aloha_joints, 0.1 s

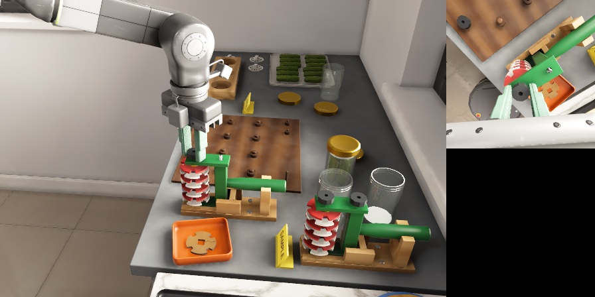R joints 28 41 70 0 69 154, 528 -319 145, 0 0 -100, -4 -100 0, 27. Torso joints 426. Base. Camera 28 -770 596, 67 50 -55, 60 -80 -1
[0.483, 0.711, 1.226, -0.001, 1.204, 2.696, 0.24, 0.426, 0.000, 0.000, 0.000]

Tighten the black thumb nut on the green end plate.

[0.483, 0.711, 1.226, 0.000, 1.205, 2.876, 0.17, 0.426, 0.000, 0.000, 0.000]
